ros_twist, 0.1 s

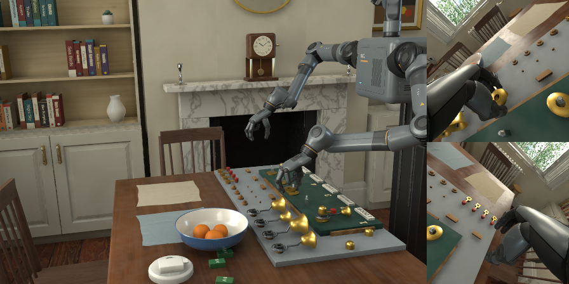R 506 -322 181, -1 0 -100, 100 5 -1, 54, tips 17 11 123, 27 82 125, 6 82 125, -13 40 67. L 521 174 103, 3 0 -100, -100 -4 -3, 37, tips 16 -22 123, 26 -73 125, 6 -76 125, -13 -42 57. Base. Camera 1011 1602 654, -14 -96 -24, -99 15 -3

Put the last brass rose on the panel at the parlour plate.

right_twist: {linear: {x: 0.000, y: 0.000, z: 0.000}, angular: {x: 0.00, y: 0.00, z: 0.00}}
right_gripper: {position: 0.054}
right_thumb: {thumb_x: 0.000, thumb_y: 0.000, thumb_z: 0.000}
right_index: {index_x: 0.000, index_y: 0.000, index_z: 0.000}
right_middle: {middle_x: 0.000, middle_y: 0.000, middle_z: 0.000}
right_ring: {ring_x: 0.000, ring_y: 0.000, ring_z: 0.000}
left_twist: {linear: {x: -0.163, y: 0.079, z: -0.003}, angular: {x: 0.00, y: 0.00, z: 0.00}}
left_gripper: {position: 0.022}
left_thumb: {thumb_x: 0.000, thumb_y: 0.000, thumb_z: 0.000}
left_index: {index_x: 0.000, index_y: 0.000, index_z: 0.000}
left_middle: {middle_x: 0.000, middle_y: 0.000, middle_z: 0.000}
left_ring: {ring_x: 0.000, ring_y: 0.000, ring_z: 0.000}
cmd_vel: {linear: {x: 0.000, y: 0.000}, angular: {z: 0.00}}
